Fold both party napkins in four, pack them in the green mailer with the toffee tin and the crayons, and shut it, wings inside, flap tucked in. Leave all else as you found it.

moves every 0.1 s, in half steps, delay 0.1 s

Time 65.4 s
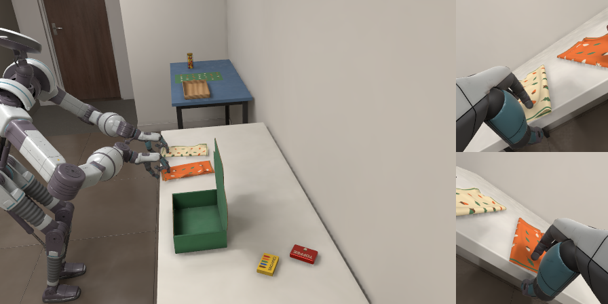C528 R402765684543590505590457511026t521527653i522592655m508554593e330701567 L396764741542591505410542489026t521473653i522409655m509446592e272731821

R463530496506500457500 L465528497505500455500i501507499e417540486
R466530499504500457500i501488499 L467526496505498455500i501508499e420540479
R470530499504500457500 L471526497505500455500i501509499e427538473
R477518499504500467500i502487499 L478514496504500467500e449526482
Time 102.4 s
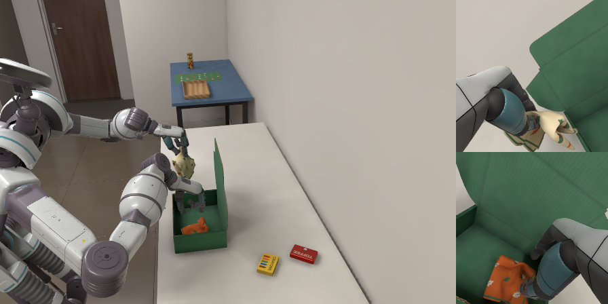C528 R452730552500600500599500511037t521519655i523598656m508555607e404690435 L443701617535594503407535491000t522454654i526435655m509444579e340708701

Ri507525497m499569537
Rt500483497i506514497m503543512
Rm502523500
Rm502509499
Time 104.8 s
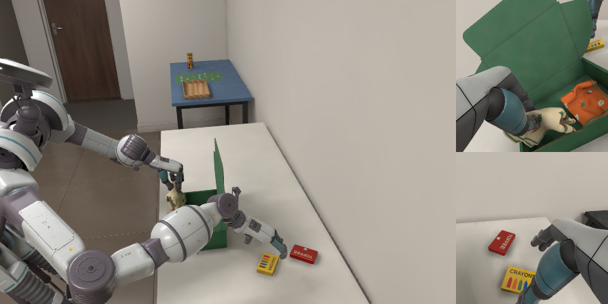C528 R522740505516594530587501451117t521489653i533627655m509627654e397690427 L436726583516599503402516488000t522454654i526434655m509444579e360727673

R617508530e568496600 L529550503497500507500
R617512531e567492608 L549542507498500506500
R610512533e563488611 L557538508499500504500
R572508524 L558542506
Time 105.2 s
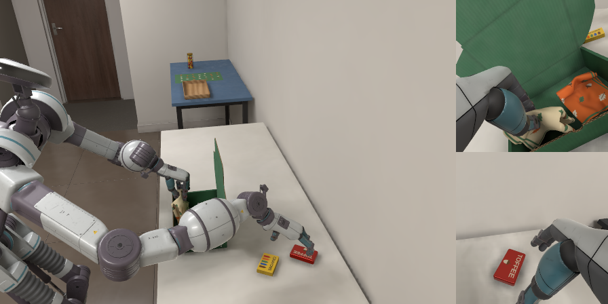C528 R547742510516594530587501451117t521489653i533627655m509627654e411689447 L442736583511599502401511488000t522454654i526434655m509444579e357729673

R529500514 L552546505
L543550504
L536556501
R499500502500500500500 L533562503
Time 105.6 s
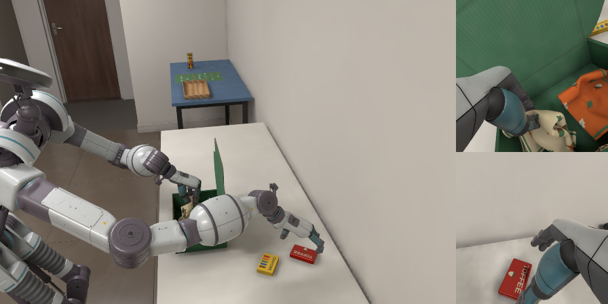C528 R553742512517594530587500450117t521489653i533627655m509627654e417688458 L452745585510599502401510488000t522454654i526434655m509444579e357730671

L531562504e493508497
R501502503 L520540504498500499500e496504500
hold
L500500500
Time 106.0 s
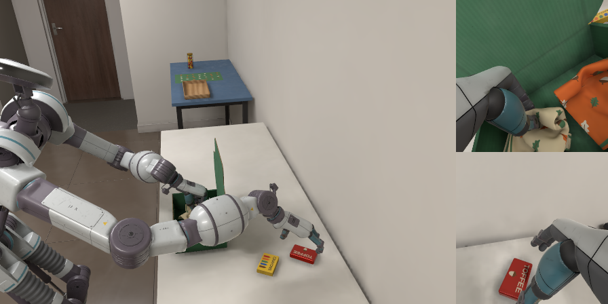C528 R553743513517594530587500450117t521489653i533627655m509627654e417688458 L458757585510599501401510488000t522454654i526434655m509444579e356732670

hold
hold
hold
L501500498
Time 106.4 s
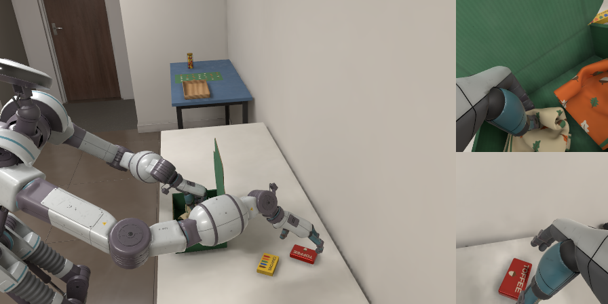C528 R553742513517594530587500450117t521489653i533627655m509627654e417688458 L458756585511599501401511488000t522454654i526434655m509444579e355732670

R500502500 L501500496
hold
hold
hold
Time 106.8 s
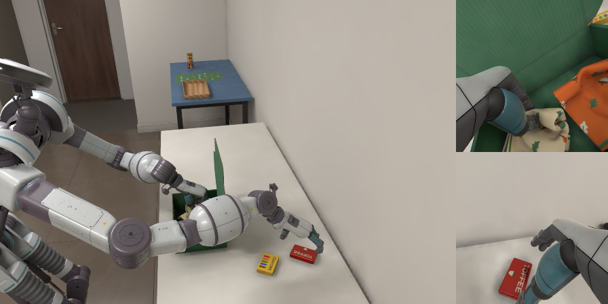C528 R553743513517594530587500450117t521489653i533627655m509627654e417688458 L458757585511599501401511488000t522454654i526434655m509444579e356732670

R514526514511496494500t500501500i500499500m500499500 L494468500501500498500
R525552525520494487500 L488436497502500494500
R522564522519496490500 L486420497502500494500
R513554510511498494500 L486422497502500494500e521480506
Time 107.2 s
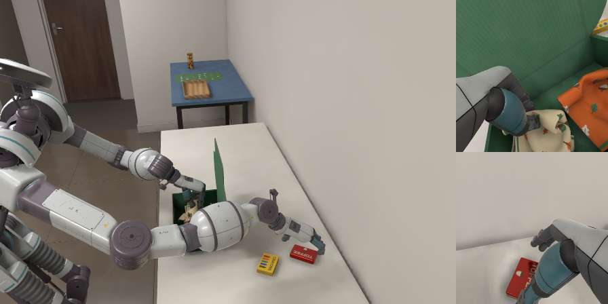C528 R556749516520590538588500453116t521490653i533625655m509626654e416692460 L457748585513599502402513488000t522454654i526434655m509444579e357731670

R507550505 L486420497500500494500e523476507
R501546503 L486422497500500494500e525478503
R499528502 L487422495500500494500e526480500
R498512499 L489428496502500494500
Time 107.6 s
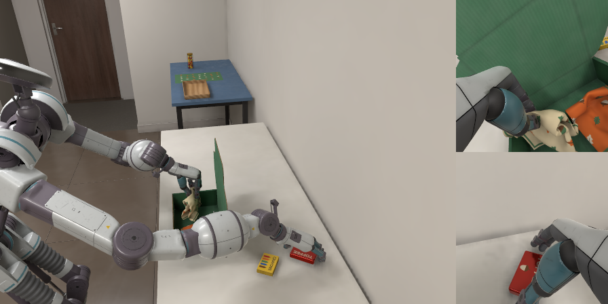C528 R558758517521589541589500454115t521490653i533626655m509626654e415697464 L454733584518598502402518488000t522454654i526434655m509444579e361727671

L493454497501500496500
L498482499
hold
hold
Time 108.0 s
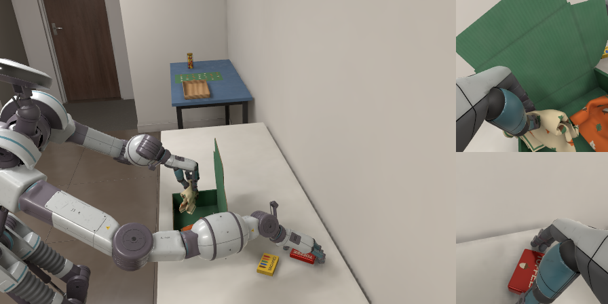C528 R557760517522589541588500453115t521490653i533626655m509626654e415697464 L453723583521598503403521488000t522454654i526434655m509444579e365725671

hold
hold
R500498500
R500498500
R500498500
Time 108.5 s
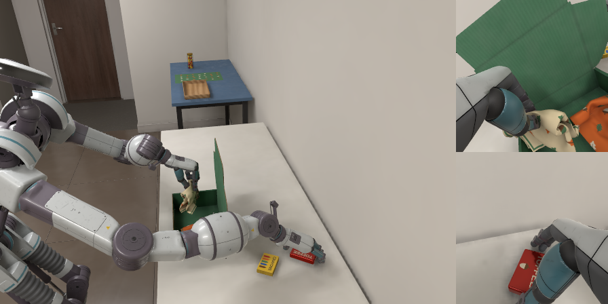C528 R557759517522589541588500453115t521490653i533626655m509626654e415697464 L453723583520598503403521488000t522454654i526434655m509444579e365725671

hold
hold
Rt500505500i500497500m500496500 L509506506499486487500
Rt500507500i500495500m500494500 L517510511498472471500
L519514512497466464500
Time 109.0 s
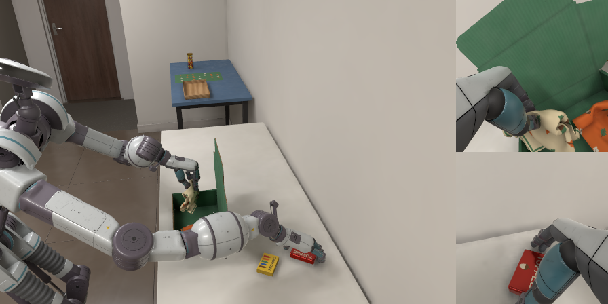C528 R557759517522589541588500453110t521493653i533624655m509624654e415697464 L454724584526596504405526482000t522454654i526434655m509444579e364725670

Rt500506500i500496500m500494500 L520514510497464464500
Rt500507500i500496500m500494500 L524520510497464464500e483534472
Rt500507500i500496500 L526526510498466462500e483532472
Rt500507500i500496499m500495500 L529536509500472463500e477530478
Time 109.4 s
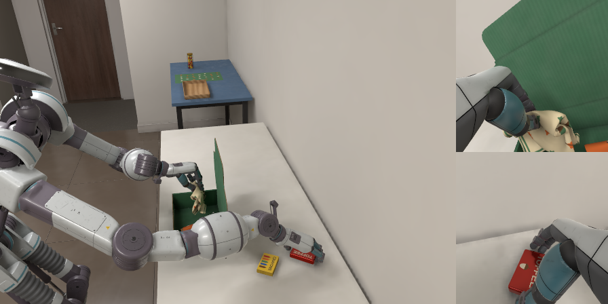C528 R557759517522589541588500453098t521500653i533618655m509618654e415697464 L459726587545589509419545462000t522454654i526434655m509444579e360733665

Rt500502500i500496499m500495500 L524546505501480466500e472528483
R499500502i500495500m500499500 L510548502501490475500
Rt500505501i500499501 L491546501
Rt500510501i500498501m500497500 L472532500500500504500
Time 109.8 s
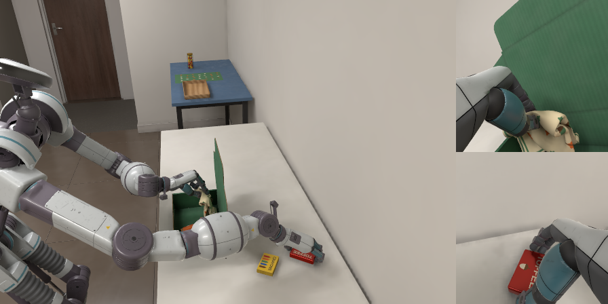C528 R557759517522589541588500453092t521502653i533614654m509615654e415697464 L464735588563576517439562451000t522454654i526434655m509444579e354738662

R500496500502500501500t501515501i500495501m500494500 L457522496500500517500
R500478500t501514500i500494500m500493500 L455520493498500527500e497506497
R500454500 L457526494495500535500e503504493
R501440498m500491500 L463530496495500539500e505504487
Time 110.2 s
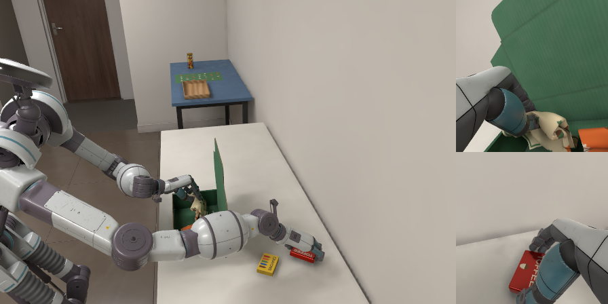C528 R557756518522588542588500453087t522507653i534611655m508617654e415697464 L455741587552584516431553451000t522454654i526434655m509444579e351741662

R499440497i500499500 L464534494494500541500e506506481
R498464499500500500500t499510500m501489499 L469540496496500542500e508508480
L475542497495500539500e508508480
L480544496496500537500
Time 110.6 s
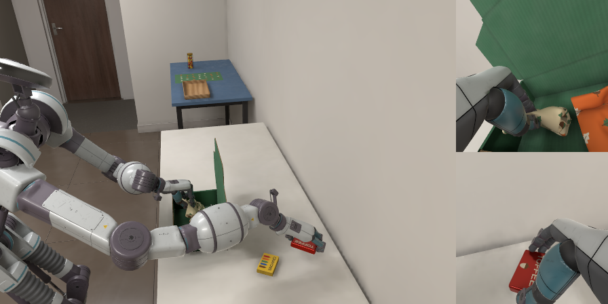C528 R557747517522588542588500453086t522507653i534610655m509617654e416693460 L447749586526596513419529449000t522454654i526434655m509444579e351742659

L484538498496500533500
L490524498497500523500
hold
hold
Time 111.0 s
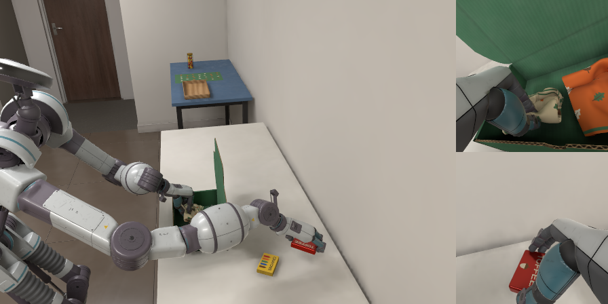C528 R557747517522588542588500453086t522507653i534609655m509617654e416693460 L444756586507599510415511448000t522454654i526434656m509444579e352744655

L499500502
hold
hold
R459490490e476504447
R416482479e450510403 Lt500489496i501510496m500501502
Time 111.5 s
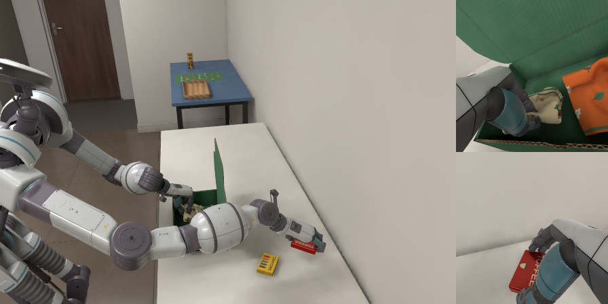C528 R557747517522588542588500453086t522507653i534609655m509617654e416693460 L444756586507599510415511448000t522454654i526434656m509444579e353744655

R393478470e437512389 Lt500499498i499499499m500502508
R392478474e439506400 Lt499507499i497489500m500501508
R393482477e437502408 Lt499509500i497485501m500502510
R396482480e437496415 Lt499510501i498488500m500500508
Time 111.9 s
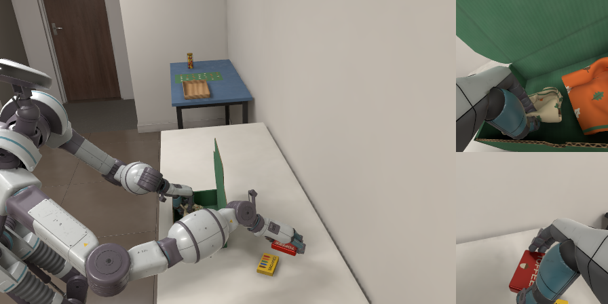C528 R535742512523588541588499453086t522507653i534609655m509617654e404695440 L443756586507599510415511448000t522456653i524429655m509446586e352744655

R396482480e439492420 Lt499507500i499495499
R392486479e438490424 L498496499t500503500i500500499
R392486480501496503500e436486427 L496472499
R393484483499494502500e437480432 L499448497500504500500
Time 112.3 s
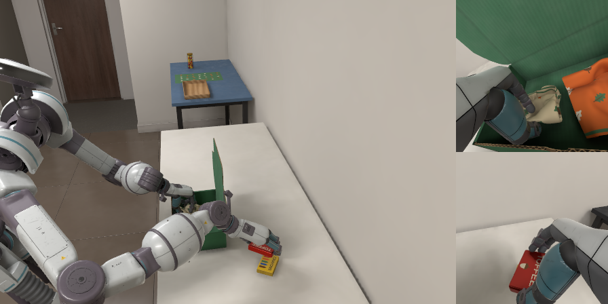C528 R513739507523588541588499453086t522507653i534609655m509617654e391694423 L443756586507599510415511448010t521464653i523421655m509446593e353744655

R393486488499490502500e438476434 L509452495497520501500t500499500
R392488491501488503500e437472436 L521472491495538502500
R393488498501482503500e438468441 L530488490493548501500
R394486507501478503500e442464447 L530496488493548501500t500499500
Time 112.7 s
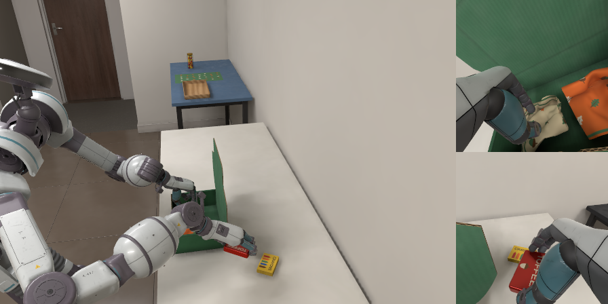C528 R494736505521588542590499457086t522507653i534609655m509617654e378690409 L445748585507599508409510460009t521463653i523421655m509446593e356740658

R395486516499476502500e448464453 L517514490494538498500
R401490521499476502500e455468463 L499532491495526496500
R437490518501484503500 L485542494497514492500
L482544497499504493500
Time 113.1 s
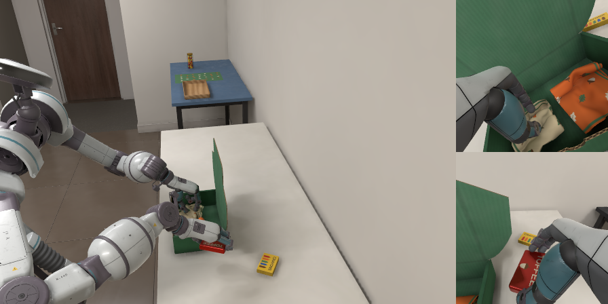C528 R470733508513588545596499473086t522507653i534609655m509617654e367683400 L449751582510600502401510488009t521462653i523421655m509446593e353737666

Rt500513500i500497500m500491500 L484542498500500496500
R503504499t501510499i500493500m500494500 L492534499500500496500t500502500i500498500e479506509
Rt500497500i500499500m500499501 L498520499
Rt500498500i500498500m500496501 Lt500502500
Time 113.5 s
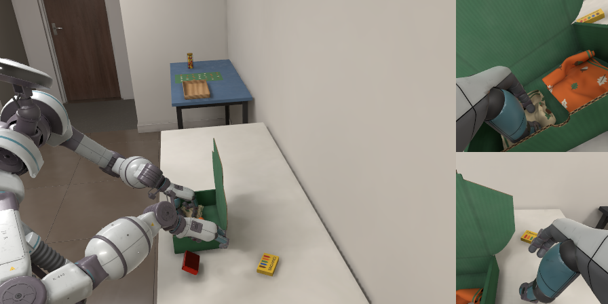C528 R469733509512588545597500475066t522520653i534606655m509606654e366682399 L446758582513599502402513488009t521463653i523421655m509446593e346739668

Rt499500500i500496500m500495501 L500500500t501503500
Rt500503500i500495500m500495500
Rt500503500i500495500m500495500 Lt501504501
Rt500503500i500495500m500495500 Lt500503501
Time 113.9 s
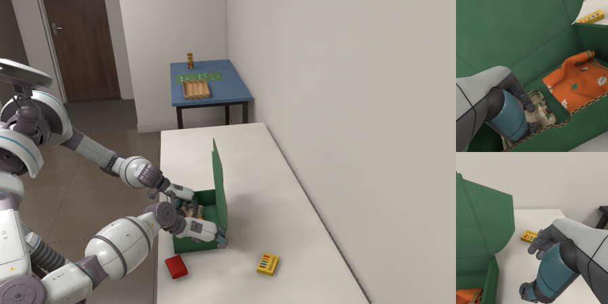C528 R469733509512588545597500475060t521520653i534601655m509600655e366682399 L446758582514599502402514488011t521464653i523419655m509446593e346739668

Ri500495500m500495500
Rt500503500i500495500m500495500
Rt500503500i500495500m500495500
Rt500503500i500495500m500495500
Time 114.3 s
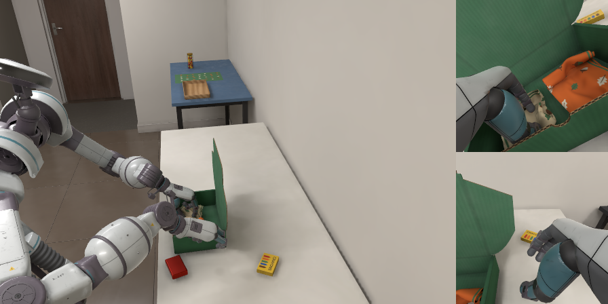C528 R469733509512588545597500475052t521523653i534596655m509594655e366682399 L446758582514599502402514488012t521465653i523419655m509446593e346739668

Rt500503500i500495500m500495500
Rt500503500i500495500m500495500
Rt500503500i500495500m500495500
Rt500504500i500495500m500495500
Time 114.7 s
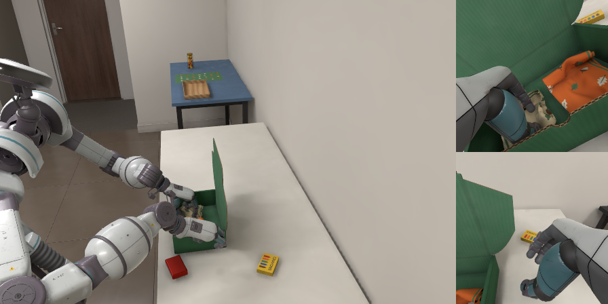C528 R469733509512588545597500475043t521526653i534590655m509589655e366682399 L446758582514599502402514488012t521465653i523419655m509446593e346739668

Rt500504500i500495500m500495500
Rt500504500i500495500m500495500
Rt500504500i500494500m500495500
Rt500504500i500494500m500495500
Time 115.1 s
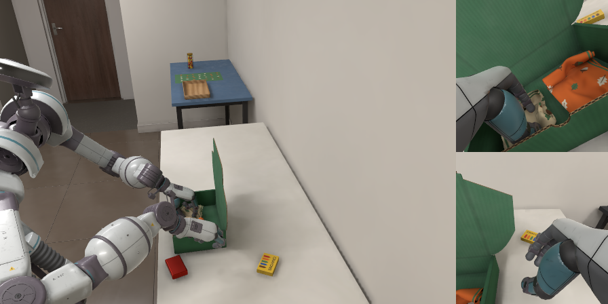C528 R469733509512588545597500475032t522530653i534583655m509582655e366682399 L446758582514599502402514488012t521465653i523419655m509446593e346739668

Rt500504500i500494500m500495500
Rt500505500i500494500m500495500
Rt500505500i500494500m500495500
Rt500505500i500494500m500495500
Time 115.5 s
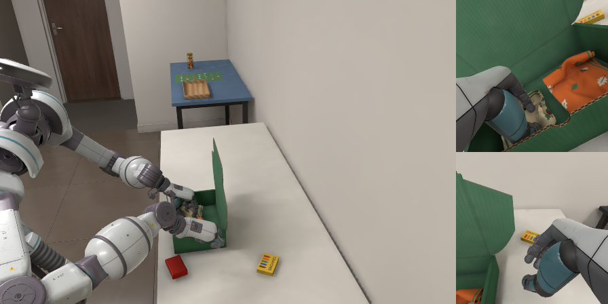C528 R469733509512588545597500475020t522535653i534576655m509576655e366682399 L446758582514599502402514488012t521465653i523419655m509446593e346739668

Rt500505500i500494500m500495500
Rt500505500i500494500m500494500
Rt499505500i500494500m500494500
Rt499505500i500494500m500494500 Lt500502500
